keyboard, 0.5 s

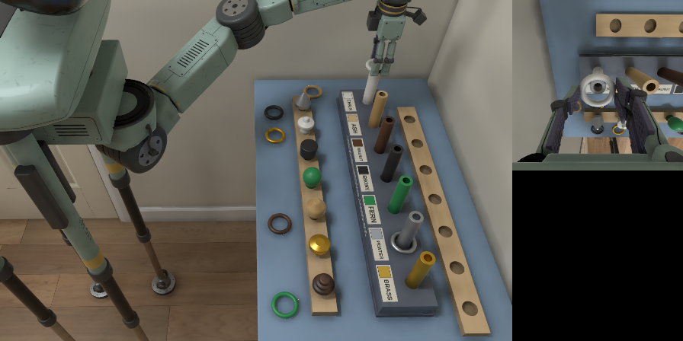R 312 719 930, 0 100 0, 1 0 -100, 54. Base. Camera 901, 0 78 62, 100 0 0

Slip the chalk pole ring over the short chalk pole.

> f66 s1 x9
